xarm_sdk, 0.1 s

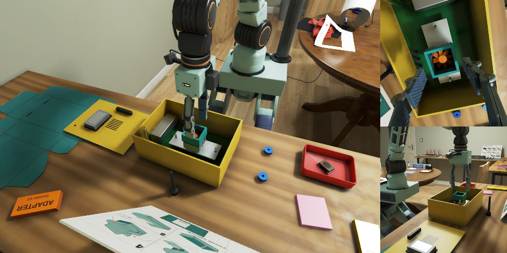R 496 -81 129, 1 0 -100, -99 13 -1, 69. Base. Camera 905 56 545, -66 -25 -71, -32 95 -4
arm.set_servo_cartesian([496.0, -80.6, 129.1, -179.4, 0.0, -97.4])
arm.set_gripper_position(426)
base.move(0.0, 0.0, 0.0)

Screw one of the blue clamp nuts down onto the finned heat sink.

arm.set_servo_cartesian([503.7, -41.4, 148.1, -179.4, 0.0, -96.4])
